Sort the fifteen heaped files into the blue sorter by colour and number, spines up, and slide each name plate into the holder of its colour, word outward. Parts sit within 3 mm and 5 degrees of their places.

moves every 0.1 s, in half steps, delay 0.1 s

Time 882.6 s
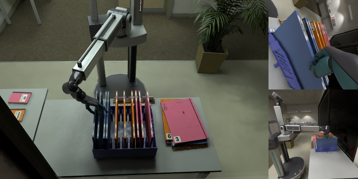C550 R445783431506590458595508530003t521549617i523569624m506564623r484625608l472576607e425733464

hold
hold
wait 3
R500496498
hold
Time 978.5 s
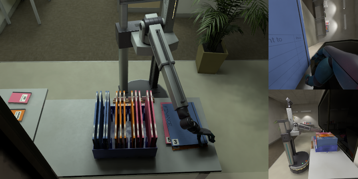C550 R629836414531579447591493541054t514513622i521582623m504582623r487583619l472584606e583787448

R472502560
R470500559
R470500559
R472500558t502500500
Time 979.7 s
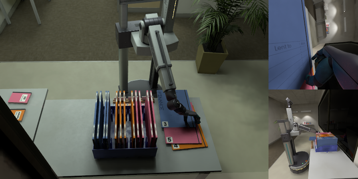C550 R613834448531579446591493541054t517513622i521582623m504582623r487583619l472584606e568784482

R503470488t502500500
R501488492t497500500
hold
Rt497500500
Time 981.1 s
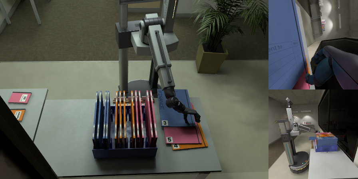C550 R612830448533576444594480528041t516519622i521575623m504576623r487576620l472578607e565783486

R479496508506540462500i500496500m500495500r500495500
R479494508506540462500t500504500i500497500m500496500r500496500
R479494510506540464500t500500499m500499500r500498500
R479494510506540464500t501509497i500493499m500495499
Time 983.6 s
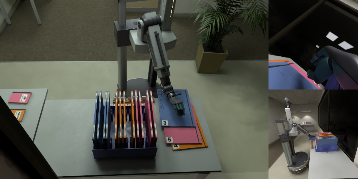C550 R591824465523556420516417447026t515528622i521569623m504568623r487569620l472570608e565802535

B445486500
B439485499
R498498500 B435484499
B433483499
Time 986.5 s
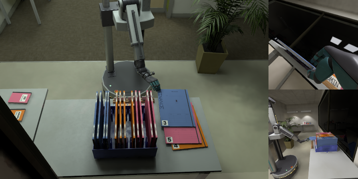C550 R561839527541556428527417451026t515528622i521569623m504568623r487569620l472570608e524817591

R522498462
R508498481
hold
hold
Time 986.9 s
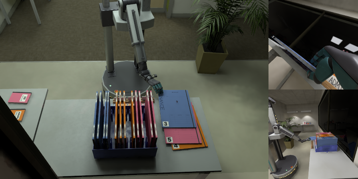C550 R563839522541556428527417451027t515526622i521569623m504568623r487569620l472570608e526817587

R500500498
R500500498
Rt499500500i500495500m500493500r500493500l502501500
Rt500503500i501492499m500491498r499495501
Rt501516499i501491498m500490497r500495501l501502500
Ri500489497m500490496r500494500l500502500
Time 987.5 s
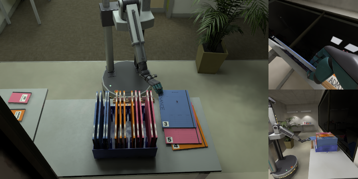C550 R564839522541556428527417451018t515528622i522561622m504560622r487564620l473571608e527817587

Ri499491498m500491497l500502500
Ri499494499l500502500
Rt501510498r500497499l500502500
Rr501496498l500502500
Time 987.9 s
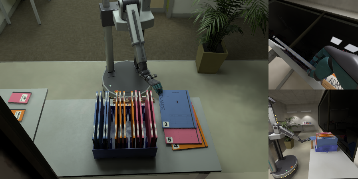C550 R564839522541555427527416452014t515531623i521560622m503560622r487559620l473574608e527817587

R498500498502500502500r501495498l500502500
Rr501495497
hold
hold
R502468498499498516500
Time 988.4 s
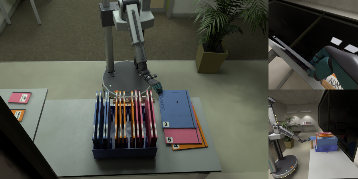C550 R563839522541555427528416452014t515530624i521560622m503559622r488557618l473576607e526817587

R506432501493494531500
R512410503482488539500r499502502
R518404504474480540500t499509498i500494498m500495498
R526406502470470537500t498507498i500493498
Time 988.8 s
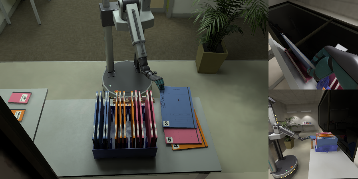C550 R566822523533555423552421466008t517534623i521559622m504555620r487557619l473576607e526800587

R532412501473462534500t497506498
R540414500477458532500m501497499
R548414498485454533500
R558418497495456538500
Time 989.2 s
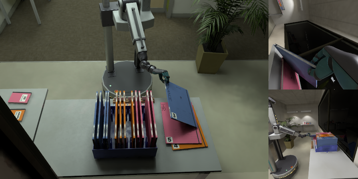C550 R575804523542552425575434497006t515533623i521556621m504554620r487558620l473576607e525782579

R565420494504460543500
R569428492514468545500
R571436491517476550500
R575446491519484552500
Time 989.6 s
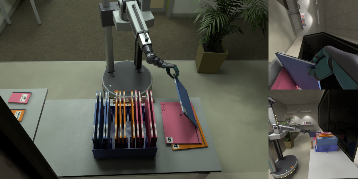C550 R589790522538570440592462513006t515533623i521556621m504554620r487558620l473576607e536756568

R581454491517488554500
R591464494515490556500
R595474497513492555500
R588486500508496549500
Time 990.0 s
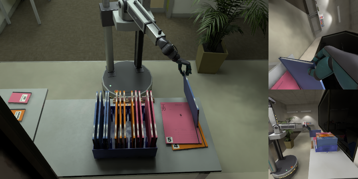C550 R607783521510587451598499518006t515533623i521556621m504554620r487558620l473576607e563736559

R574494503502500538500
R544498502500500520500
R516498501499500506500
hold
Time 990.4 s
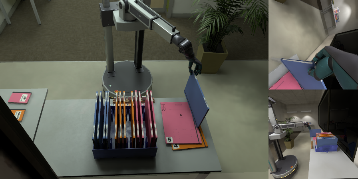C550 R617782522494588452597516518006t515533623i521556621m504554620r487558620l473576607e579731558

hold
hold
R498498498
hold
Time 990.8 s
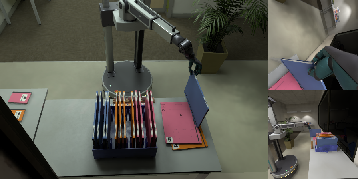C550 R617782522495588452597516518006t515533623i521556621m504554620r487558620l473576607e579731558

R496498500
hold
hold
hold
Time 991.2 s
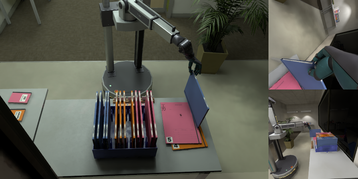C550 R617782522495588452597516518006t515533623i521556621m504554620r487558620l473576607e579731558

Rt500503499i500499499m500499499
Rt499500500i500499500m500501500
Rt500499500i500501500r500501500l500501500
Rt500499500
Rt500499500i500501500m500501500r500502500l500502500
Rt500499500i500502500m500502500r500502500l500502500
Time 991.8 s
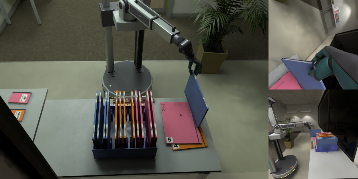C550 R616782522495588452597516518009t515532623i521557621m504555621r487559619l472577607e579731558

Rt500497499i500503500m500504500r500504500l500503499
Ri500504501m500505501r500504500l500502500
Ri500506501m500506501r500505500l501500500
Ri500504501l500498500
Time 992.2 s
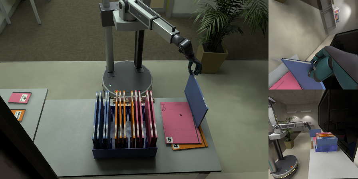C550 R617782522495588452597516518017t515529622i521562622m504560621r487563619l472579607e579731558

R496500480502498498500i500504501m500504501l500497500
R495498449503496494500t500501500
R491498421505496490500i500501501m500502501l500498501
R491496405505494490500i500499501l501496501
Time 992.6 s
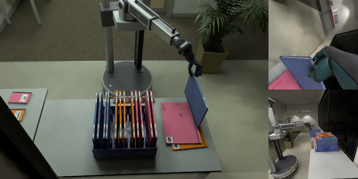C550 R616782513499589454597512521020t515529622i521566623m504564622r487565620l472576607e577731548

R489496397507494489500l500497501
R489496397507494489500l500497500
R489498405505494488500
R490496415503494490500l500498500
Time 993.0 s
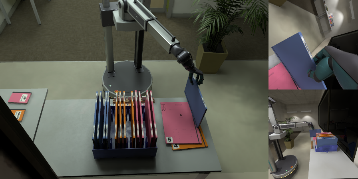C550 R614782492508591458597504526020t515530622i521565623m504565623r487565620l472572608e573732525

R492496439503496492500l500497500
R497498470l500497500
Rl500497500
Rl500498500
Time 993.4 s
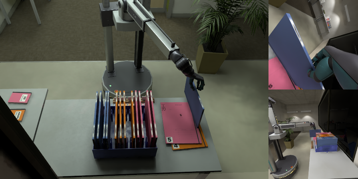C550 R614781484511591460596500528020t515530622i521565623m504565623r487565620l472569608e571733516

hold
hold
R498498500
R498498502
hold
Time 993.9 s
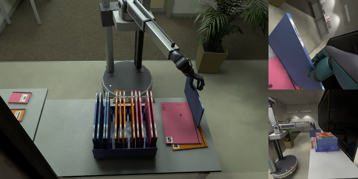C550 R614781485511591459596500527020t515530623i521565623m504565623r487565620l472568608e571733516

hold
hold
Rt503519495i500492498m500496500r501511500l501506500
Rt505528490r501517502
Rr501517501l500506500
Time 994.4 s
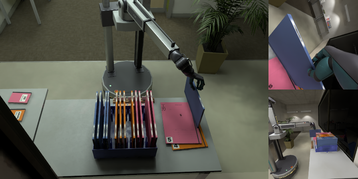C550 R614781485511591459596500527007t517540620i522562623m504562623r488574620l473572608e571733516

Rt505528485i499493498r500517500l500504500
Rt506533478i499493499m500497500r498518499
Rt507534474m500494499r498517498
Rt506533472m500490498r498517496
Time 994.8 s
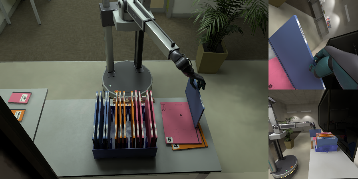C550 R614781485511591459596500527004t519549618i522570624m504565625r487596620l473576607e571733516

Rt506532470m500487496r498517495
Rt506532469r498517494
Rr499516492
Rt505532469r499516491
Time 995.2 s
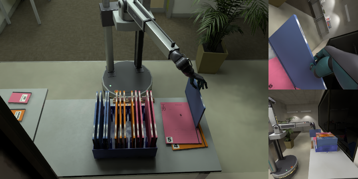C550 R614781485511591459596500527003t519550616i521571624m503566625r485617613l473576607e571733516

hold
R496494500
R490468499
R478436500
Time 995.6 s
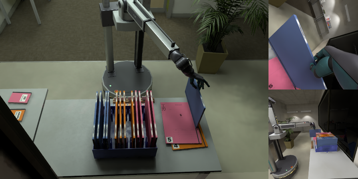C550 R613779485511591459596500527003t519551616i521571624m502566625r484628607l473576607e571731516

R447410503
R419398505500500500500
R405396505
R405398505500500502500
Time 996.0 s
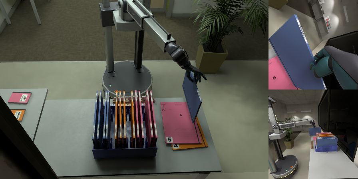C550 R599760486511591459596500528003t519551616i521571624m502566625r484628606l473576607e558714518

R405396503
R403396503
R403398503502500502500
R403398505
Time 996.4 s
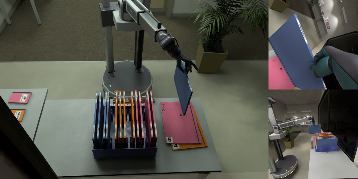C550 R580739487510591459596501528003t519551616i521571624m502566625r484628606l473576607e542695519

R397402505500502502500
R391414504
R381434503
R371452504502500502500
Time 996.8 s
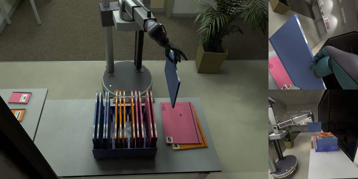C550 R557721488509591459596502527003t519551616i521571624m502566625r484628606l473576607e522680521

R365474506502500504500
R361490505
R361496505
R361498505500502502500
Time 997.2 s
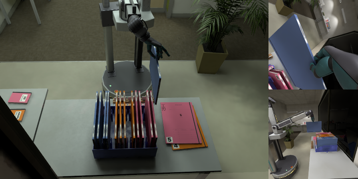C550 R529718489508591459596503527003t519551616i521571624m502566625r484628606l473576607e498677523

R361498505500502504500
R361498505
R363500505
R365500506502500502500
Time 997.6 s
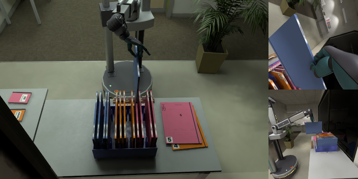C550 R500718491507591459596505526003t519551616i521572624m502566625r484628606l473576607e474677525

R381498505502500504500
R407498503
R450500501
R482500498
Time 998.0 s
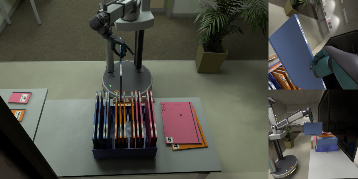C550 R480718492505591459596506526003t519551616i521572624m502566625r484628606l473576607e458676525

hold
hold
hold
hold
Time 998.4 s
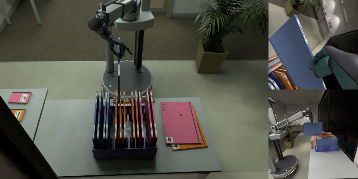C550 R480718492505591459596506526003t519551616i521572624m502566625r484628606l473576607e458676525

hold
R502498500
hold
hold
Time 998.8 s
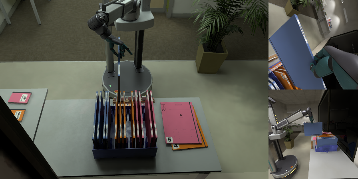C550 R480718492505591459596506526003t519551616i521572624m502566625r484628606l473576607e458676525

hold
B503499500
B511495500
B523490500
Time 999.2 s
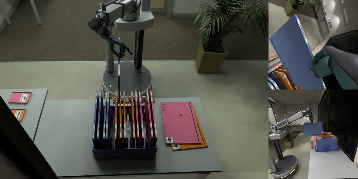C550 R480717491505591459596507526003t519551616i521572624m502566625r484628606l473576607e458676523

B536485500
B546481499
B553477499
B557475500
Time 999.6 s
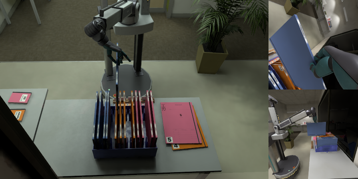C550 R477718471505591459596507526003t519551616i521572624m502566625r484628606l473576607e454676503

B559475500
B557476499
B552478499
B545481500
